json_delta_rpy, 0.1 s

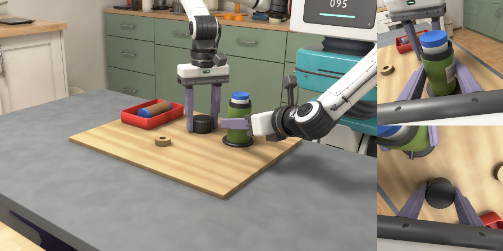R 481 -194 29, 0 0 -100, 87 -49 -1, 59. L 476 -87 64, -26 -92 -31, -96 27 0, 57. Base. Camera 1311 499 431, -70 -62 -35, -67 74 1

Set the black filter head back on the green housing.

{"right": {"position": {"x": 0.0, "y": 0.0, "z": 9.2}, "rotation": {"roll": 0.0, "pitch": 0.0, "yaw": 5.7}, "grip": 0.38}, "left": {"grip": 0.37}}
